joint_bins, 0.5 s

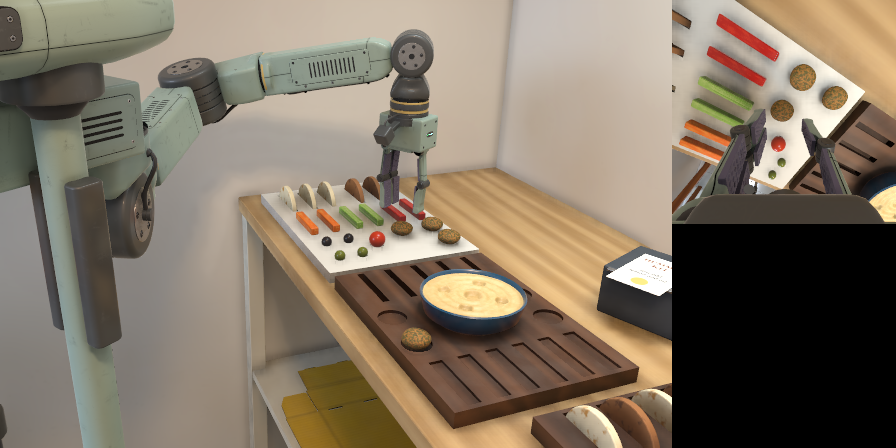R joints -34 101 79 92 78 101 121, 742 -124 87, -1 0 -100, -2 -100 0, 46. Torso joints 618. Base. Camera -270 -729 517, 74 55 -38, 60 -80 2

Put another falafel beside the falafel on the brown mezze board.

126 123 132 129 133 123 131 98 128 128 128 128
